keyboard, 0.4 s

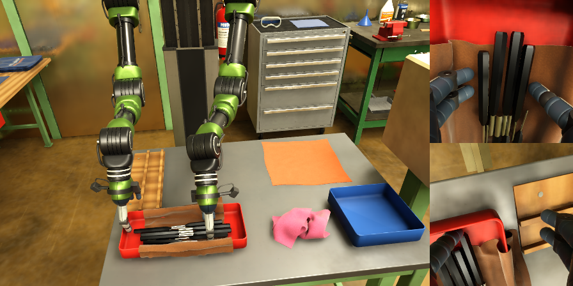R -271 665 677, 0 97 23, -1 -23 97, 91, tips 0 -55 146, 12 54 147, -12 54 147. L -42 687 632, 0 100 0, 7 0 -100, 64, tips 0 41 145, 12 -40 147, -12 -40 147. Base. Camera 1560, -2 54 84, 100 4 0

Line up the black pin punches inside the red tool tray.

R> f6 i1
